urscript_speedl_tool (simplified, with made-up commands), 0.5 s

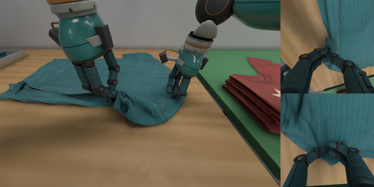R 117 233 263, -13 99 1, 3 -1 100, 5, tips 0 -12 144, 12 12 146, -12 9 144. L -74 156 189, 9 99 5, 39 -8 92, 0, tips 0 5 146, 12 -6 147, -12 -5 147. Base. Head 0 42. Camera 250, 0 67 74, 100 0 0

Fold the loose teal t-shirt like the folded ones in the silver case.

right: speedl(in_tool([0.000, 0.000, 0.000, 0.00, 0.00, 0.00]), a=5)
right: rq_move(237)
right: set_thumb([0.000, 0.000, 0.000])
right: set_index([0.000, 0.000, 0.000])
right: set_middle([0.000, 0.000, 0.000])
left: speedl(in_tool([0.010, 0.004, -0.023, 0.05, 0.00, -0.04]), a=5)
left: rq_move(255)
left: set_thumb([0.000, 0.000, 0.000])
left: set_index([0.000, 0.000, 0.000])
left: set_middle([0.000, 0.000, 0.000])
set_base([0.000, 0.000, 0.000])
set_head([0.00, 0.00])
